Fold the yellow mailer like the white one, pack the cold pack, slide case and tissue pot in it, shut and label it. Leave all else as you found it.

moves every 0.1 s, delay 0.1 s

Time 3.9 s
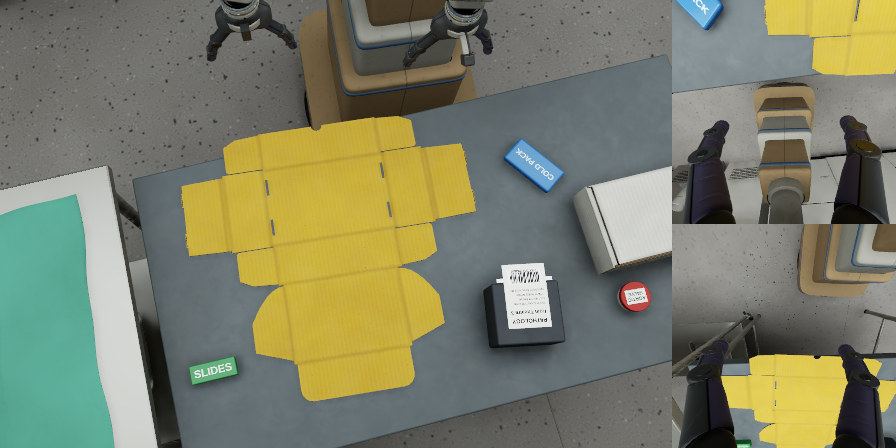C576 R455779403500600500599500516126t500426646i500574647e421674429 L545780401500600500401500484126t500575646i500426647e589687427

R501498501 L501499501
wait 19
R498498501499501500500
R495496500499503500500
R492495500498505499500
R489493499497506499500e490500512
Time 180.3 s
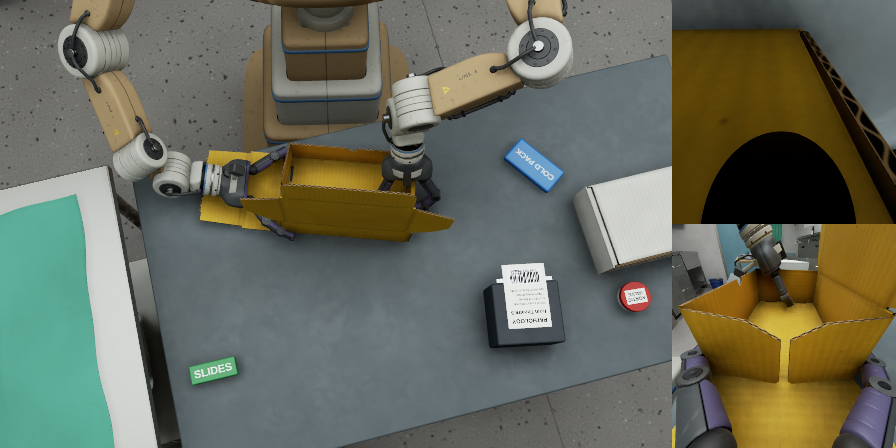C576 R475813346597523494493501400126t500413638i500589637e389767396 L528819338505588452600493497005t500515628i500494626e570730375

L501499503506503506500
Ri500498501 L501497503506503507500
L501497503503502508500
Rt500504503i500495503 L500499503498501507500
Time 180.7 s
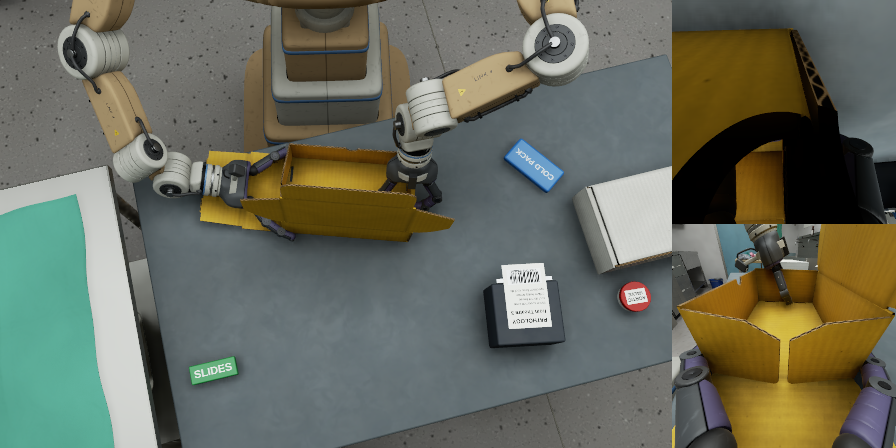C576 R475813346597523494493501400126t500413638i500589637e389767397 L528818338496591460600501494004t500514630i500493629e577727376

Rt500506504i500492505 L499499502494501504500i500513491
L499500502493501502500
Rt500506503i500493504 L499500502494500501500
Rt500505502i500494503
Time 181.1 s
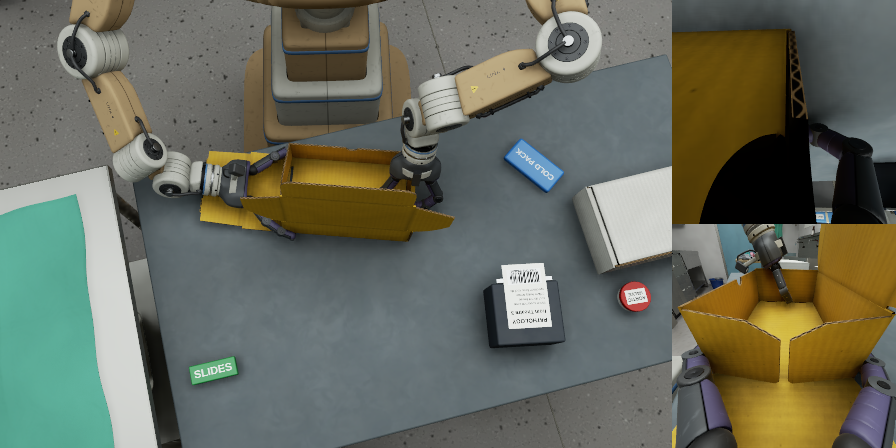C576 R475813346597523494494500400126t500413639i500589637e389767397 L528817338493589455600504493004t500514630i500493629e580728377

Rt500503501i500496502
Rt500502501i500497501
Rt500504502i500495503 L499503502
Rt500505503i500493504 L499508501496500499500
L500513501495499497500
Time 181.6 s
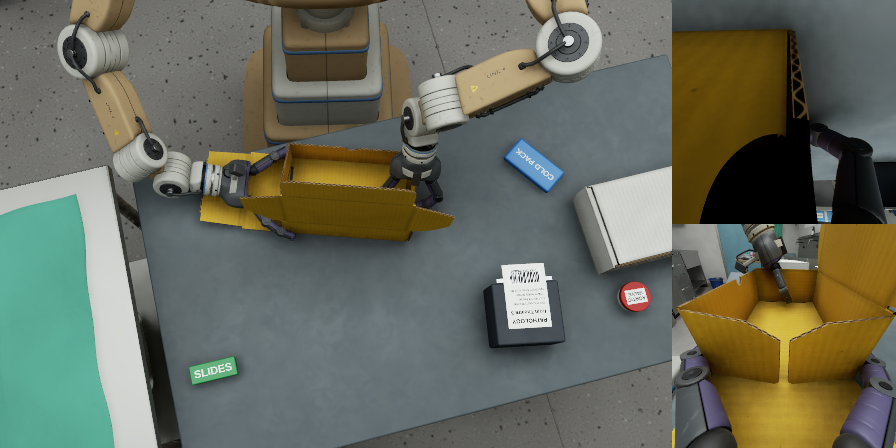C576 R475813346597523494494500400126t500413638i500588637e389767397 L528817338493589454600504494004t500514630i500493629e580728377

L499517501493499496500i500512492
Ri500493504 L499519500491499497500
R501499500 L501499500500500500500
hold
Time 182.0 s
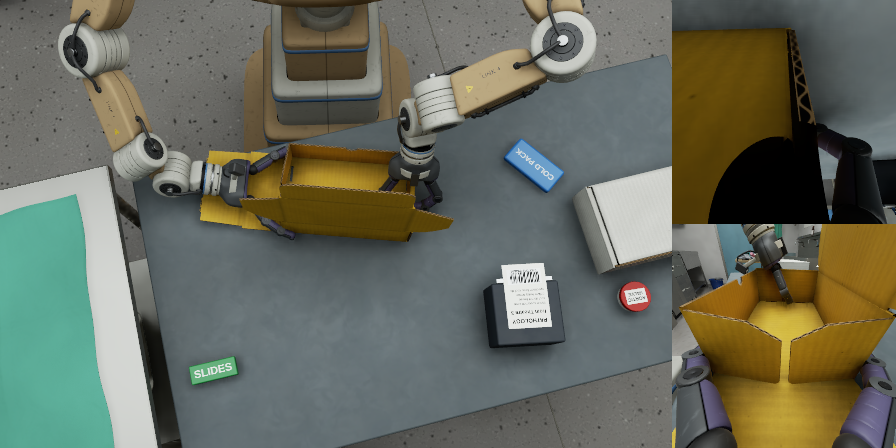C576 R475813346597523494494501400126t500414639i500588637e389767396 L528818339495590456600502493004t500513630i500492629e579728377

hold
Ri500492504
hold
L500500501
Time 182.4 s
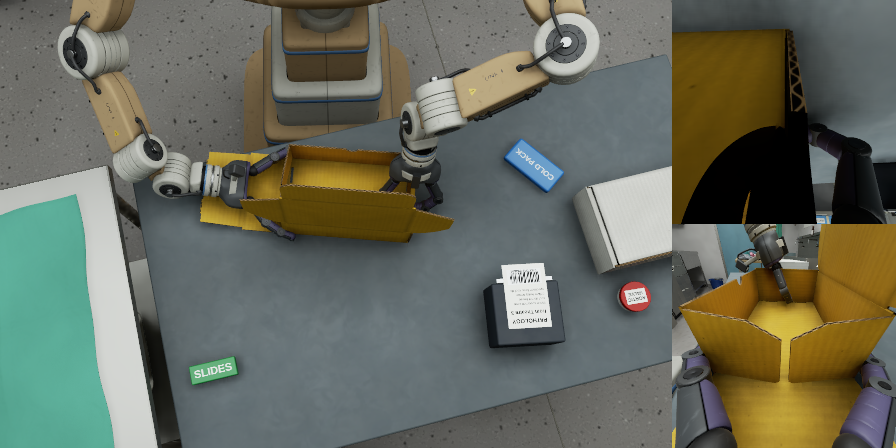C576 R475813346597523494493501400126t500414639i500588637e389767397 L528818338495590457600502493004t500513630i500492629e579728377

Rt500505503i500491505
L500502501497499499500
Ri500492505 L500504500496499499500
Rt500504502i500493504 L499505500
Rt500503502i500494504 L499507500495499499500
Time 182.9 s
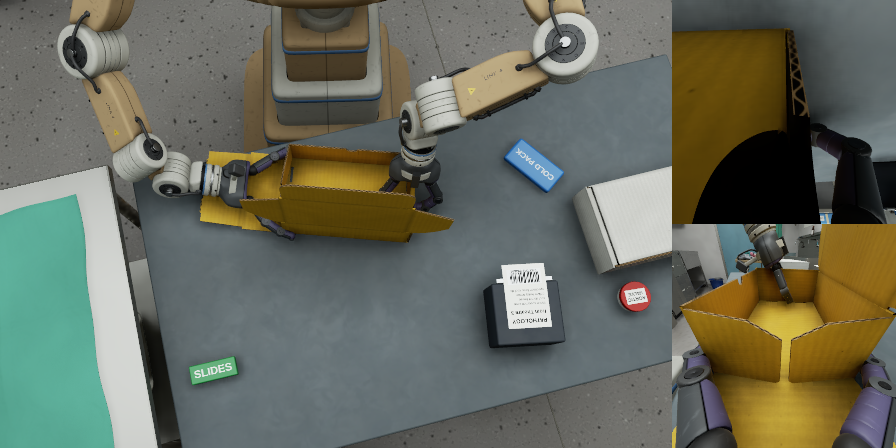C576 R475813346597524494494501400126t500415639i500589637e389767397 L528818338495590456600502493004t500513630i500492629e579728377

Rt500501501i500495503
Ri500496502
Rt500501500i500497502
Rt500501500
Ri500498501 Lt500491495i500511493
Ri500495503 L500508500t500493496i500508495
Rt500503502i500492504 L499509500494499499500t500494497i500506496
Rt500505503i500490506 L499510500t500495498i500505498
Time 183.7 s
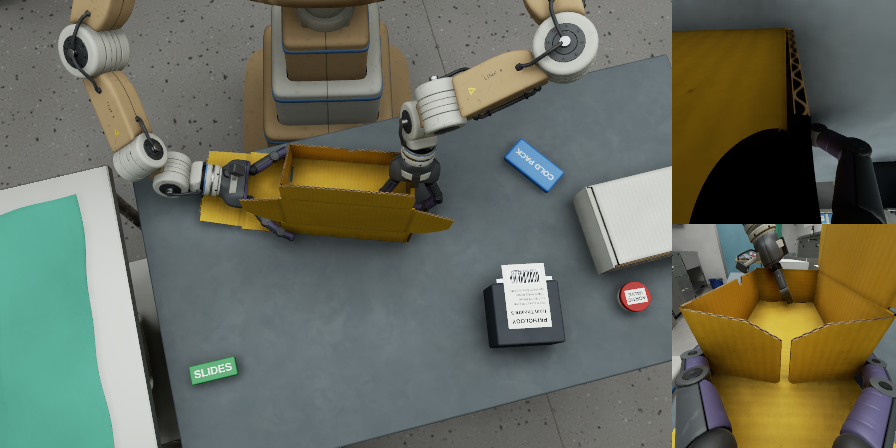C576 R475813346597523494493501400126t500413638i500590636e389767397 L528818338495589456600502493004t500513629i500492629e579728377

Ri500491505 L499511500494499498500i500504498
L499512500t500496498i500503498
Rt500503502i500493504 Li500503499
Rt500502501i500494503 L499512500493499499500t500497499
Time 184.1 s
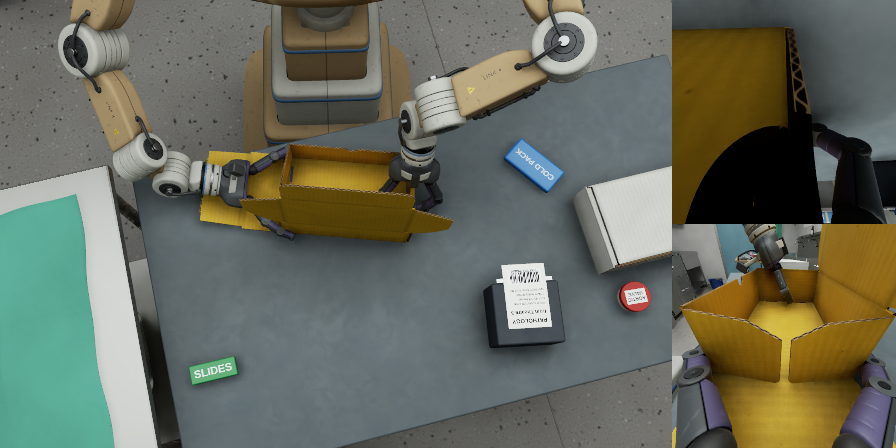C576 R475813346597523494493501400126t500414639i500589637e389767397 L528818338495589455600502493004t500513629i500491629e579729377

Rt500501501i500496503 Li500502499
Rt500501500i500497502
hold
Rt500501500
hold
Rt500501501i500495503 Li500503499
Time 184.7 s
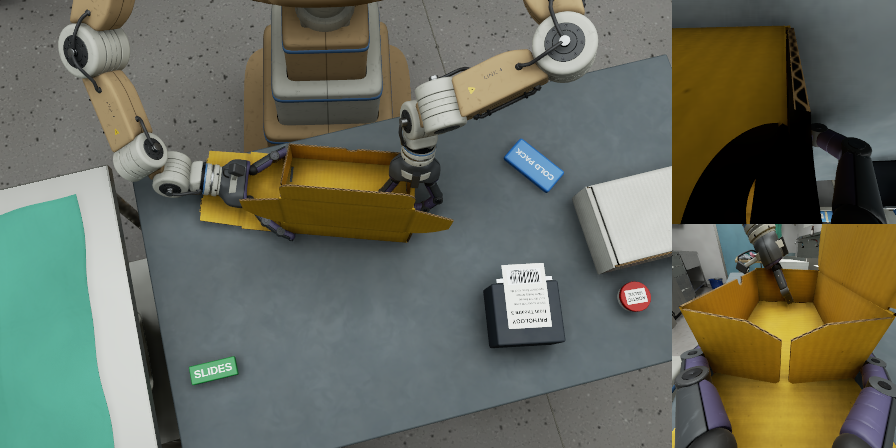C576 R475813346597523493493501400126t500413638i500590637e389767397 L528818337495589455600502493005t500513630i500491629e579729377

Ri500498501 Lt500494497i500506497
Rt500499499i500501499 L499511501495499499500t500493497i500508496
R498498501t500497497i500503497 L499510501
R495497501t500495496i500505497 L499509501495499499500
R488495502t500487490i500513492
R482491502t500488491i500511494
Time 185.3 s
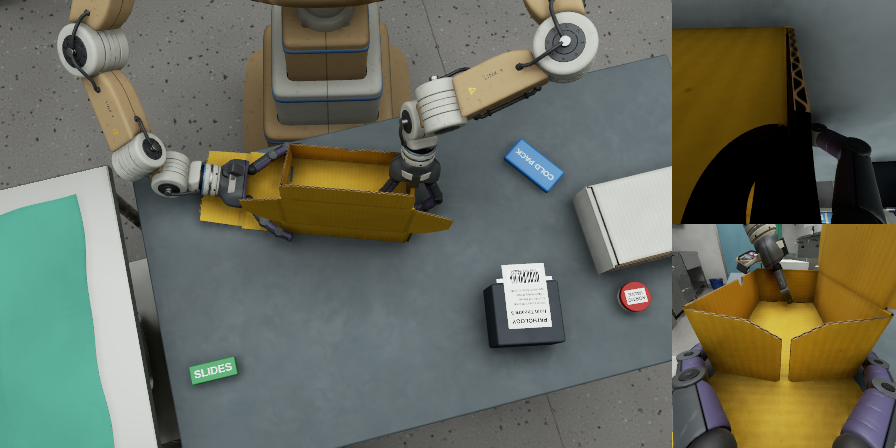C576 R474813346597523494493501400126t500411636i500592635e388767397 L528818338495589455600502494004t500512630i500491629e579729377

R478483502
R476474503i500501499
R479472503
R484476502t500499499
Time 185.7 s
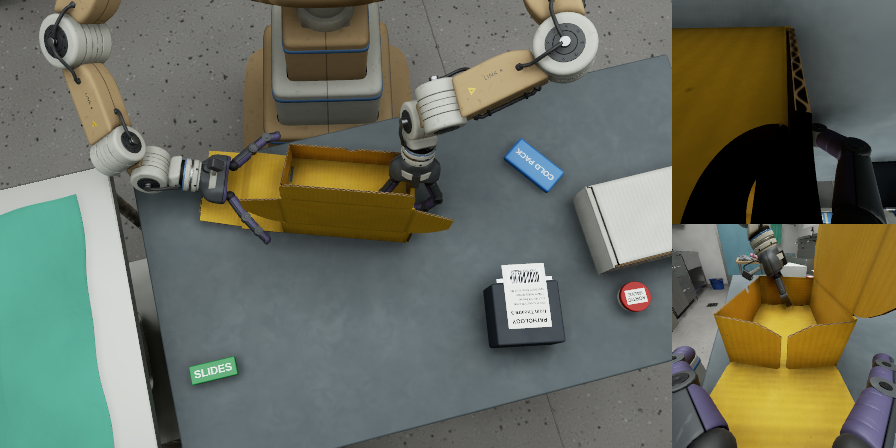C576 R465806347597524494493501400126t500399627i500603628e380764400 L528818338495589455600502494004t500512630i500491629e579729377

R491485501
hold
hold
hold
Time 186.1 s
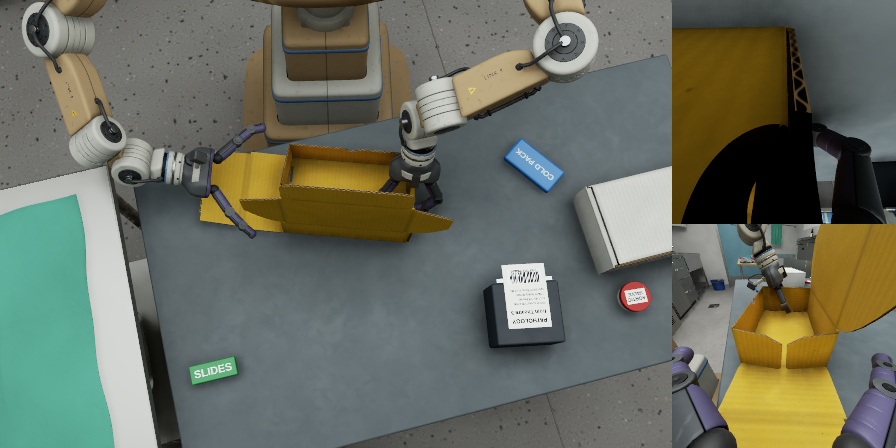C576 R460800347597524494493501400126t500398626i500602629e375761402 L528818338495589455600502494004t500512630i500491629e579729377

hold
hold
R500499500
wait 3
Rt500504505i500492507
Rt500508507i500488509
Rt500508508i500486510
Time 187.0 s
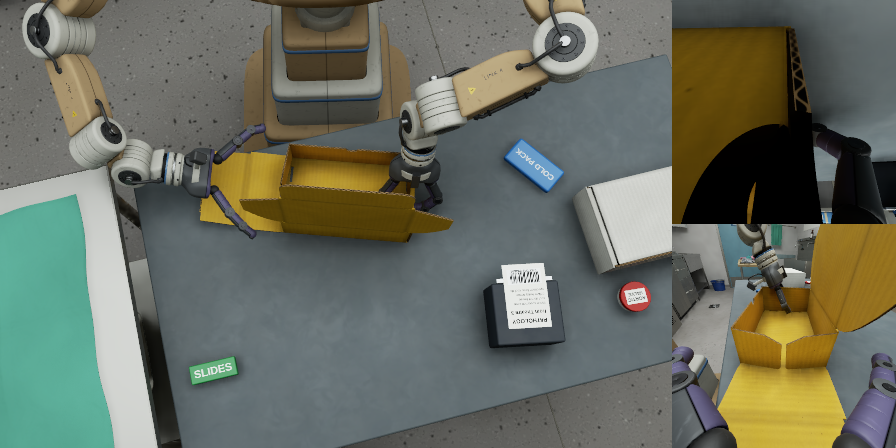C576 R460800347597523494494501400126t500399627i500601629e376761401 L528818338495589455600502494004t500512630i500491629e579729377

Rt500509507i500486509
Rt500509507i500485508
Rt500509506i500485507
Rt500509506i500485507
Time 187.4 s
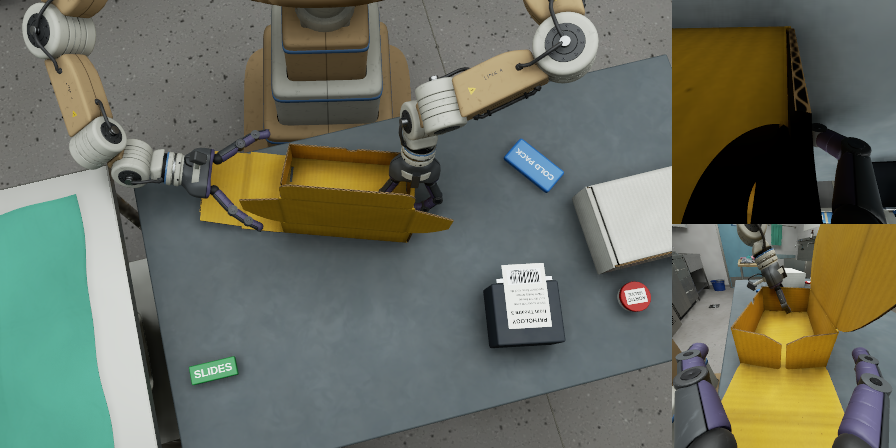C576 R460800347597523494494501400126t500410637i500585641e376761401 L528818338495589455600502494004t500512630i500491629e579729377

Rt500510506i500484506
Rt500510506i500484505
Rt500510505i500484504
Rt500510505i500484503
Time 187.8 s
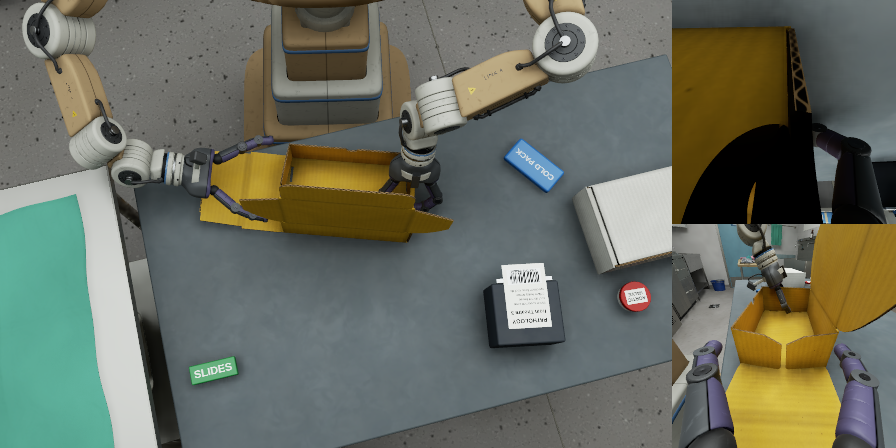C576 R460800347597523494494501400126t500421644i500566649e376761401 L528818338495589455600502494004t500512630i500491629e579729377

Rt500510504i500484502
Rt500510504i500486502
Rt500520506i500487502
Rt500550506i500480504
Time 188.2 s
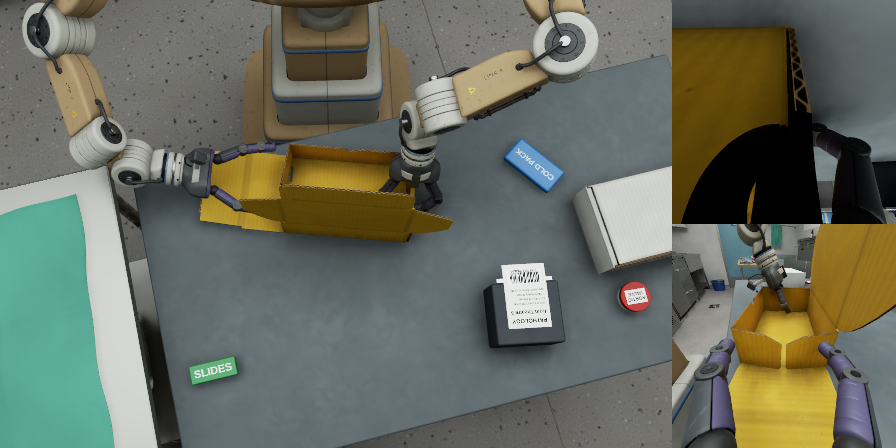C576 R460800347597523494494501400098t500434650i500548652e376761401 L528818338495589455600502494004t500512630i500491629e579729377

Rt500578495i500474504
Rt500588476i500471502
Rt500560476
Ri500486499
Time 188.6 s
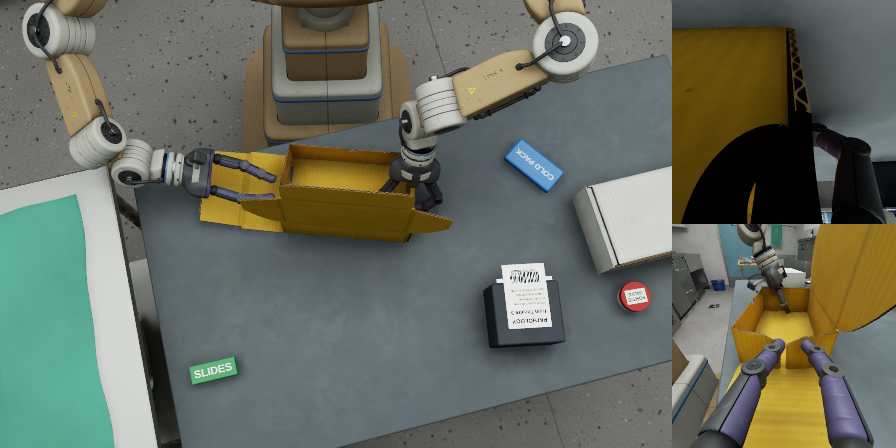C576 R460800347597523494494501400000t500508650i500525656e376761401 L528818338495589455600502494004t500512630i500491629e579729377

Rt500518488i500491499
Rt500511492i500461490
Rt500503494i500419437
Rt500493492i500434382
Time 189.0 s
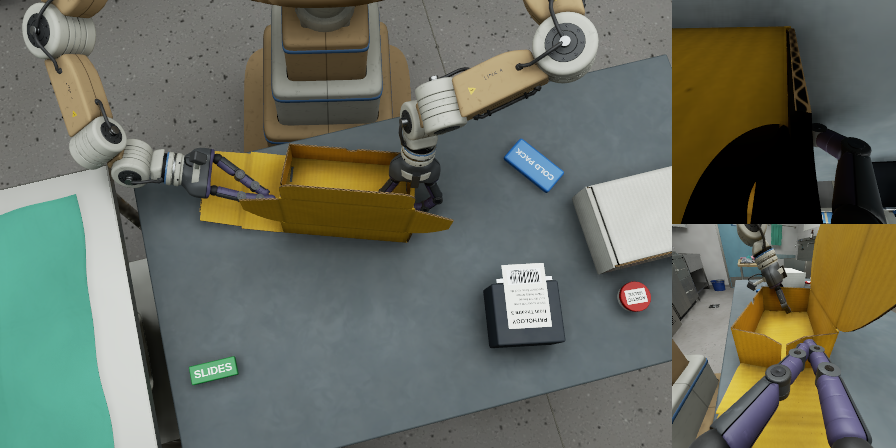C576 R460800347597523494494501400000t500522644i500530657e376761401 L528818338495589455600502494004t500512630i500491629e579729377

Rt500491490i500466368
Rt500497489i500477370
Rt500503489
Rt500509491i500492375
